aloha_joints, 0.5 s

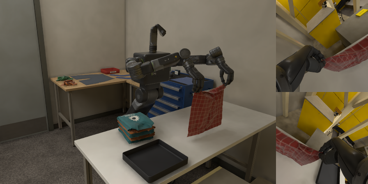R joints 92 33 -72 90 61 -87 53, 576 -137 1142, 0 0 -100, 100 1 0, 0, tips 17 46 122, 22 58 126, 4 54 125, -13 51 121, -28 53 110. L joints 96 36 -78 91 65 -84 53, 575 157 1141, 0 0 -100, -100 -1 0, 0, tips 18 -46 121, 23 -59 126, 4 -54 124, -13 -52 122, -28 -53 109. Torso joints 342. Base. Camera 1322 -1121 1482, -77 57 -29, 59 81 2
[1.682, 0.629, -1.355, 1.583, 1.128, -1.465, 0.932, 0.00, 0.018, -0.046, 0.121, 0.023, -0.059, 0.126, 0.004, -0.054, 0.124, -0.013, -0.052, 0.122, -0.028, -0.053, 0.109, 1.613, 0.570, -1.250, 1.567, 1.064, -1.525, 0.920, 0.00, 0.017, 0.046, 0.122, 0.022, 0.058, 0.126, 0.004, 0.054, 0.125, -0.013, 0.051, 0.121, -0.028, 0.053, 0.110, 0.342, 0.000, 0.000, 0.000]

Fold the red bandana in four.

[1.675, 0.589, -1.355, 1.484, 1.120, -1.434, 0.879, 0.00, 0.018, -0.061, 0.114, 0.020, -0.043, 0.120, 0.004, -0.050, 0.122, -0.013, -0.052, 0.122, -0.028, -0.053, 0.109, 1.610, 0.535, -1.252, 1.468, 1.055, -1.489, 0.863, 0.00, 0.018, 0.062, 0.114, 0.020, 0.043, 0.120, 0.005, 0.049, 0.122, -0.013, 0.051, 0.121, -0.028, 0.053, 0.110, 0.342, 0.000, 0.000, 0.000]
